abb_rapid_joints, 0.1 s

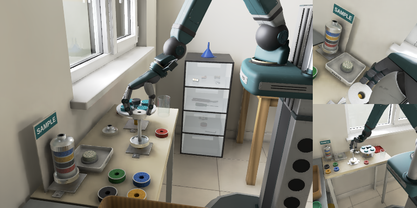R joints -34 32 120 -14 29, 494 331 961, -6 31 -95, 98 20 0, 41, tips 16 18 124, 21 74 125, 4 75 125. Torso joints 701. Base. Camera 281 1068 1281, 19 -91 -36, -98 -21 1
MoveAbsJ [-34.2,32.4,120.3,-13.5,29.2], vmax, fine, tool0;
g_MoveTo 41.4;
Set_thumb [15.7,17.8,124.4];
Set_index [20.7,73.7,125.1];
Set_middle [3.9,74.6,125.5];
Set_torso [701.2];
Set_base [0.0,0.0,0.0];

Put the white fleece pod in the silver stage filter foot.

MoveAbsJ [-34.1,37.1,119.5,-17.5,29.2], vmax, fine, tool0;
g_MoveTo 26.5;
Set_thumb [16.4,31.8,122.2];
Set_index [20.3,65.5,123.5];
Set_middle [4.2,69.3,124.3];
Set_base [0.2,0.0,0.0];
